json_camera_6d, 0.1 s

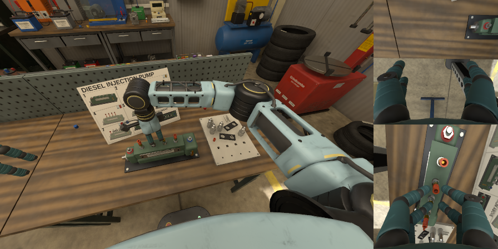R -133 53 518, 0 62 78, -45 -70 55, 19, tips 18 -17 131, 19 18 132, -19 12 130, -19 -14 129. L -444 105 283, 0 62 78, 98 -17 14, 112, tips 19 66 131, 19 -66 131, -19 -66 131, -19 66 131. Base. Head -13 52. Camera 594, 0 -62 -78
{"right": {"position": [-0.133, 0.053, 0.518], "rotation": [-0.891, 0.356, -0.282, -0.454, -0.699, 0.553], "gripper": 0.019, "thumb": [0.018, -0.017, 0.131], "index": [0.019, 0.018, 0.132], "middle": [-0.019, 0.012, 0.130], "ring": [-0.019, -0.014, 0.129]}, "left": {"position": [-0.444, 0.105, 0.283], "rotation": [-0.220, -0.764, 0.607, 0.976, -0.171, 0.138], "gripper": 0.112, "thumb": [0.019, 0.066, 0.131], "index": [0.019, -0.066, 0.131], "middle": [-0.019, -0.066, 0.131], "ring": [-0.019, 0.066, 0.131]}, "base": [0.000, 0.000, 0.000], "head": [-0.221, 0.900]}

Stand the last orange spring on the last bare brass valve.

{"right": {"position": [-0.132, 0.046, 0.509], "rotation": [-0.885, 0.366, -0.288, -0.466, -0.693, 0.550], "gripper": 0.024, "thumb": [0.018, -0.020, 0.131], "index": [0.019, 0.020, 0.131], "middle": [-0.019, 0.018, 0.131], "ring": [-0.019, -0.018, 0.131]}, "left": {"position": [-0.444, 0.105, 0.283], "rotation": [-0.220, -0.764, 0.607, 0.976, -0.171, 0.137], "gripper": 0.112, "thumb": [0.019, 0.066, 0.131], "index": [0.019, -0.066, 0.131], "middle": [-0.019, -0.066, 0.131], "ring": [-0.019, 0.066, 0.131]}, "base": [0.000, 0.000, 0.000], "head": [-0.221, 0.900]}
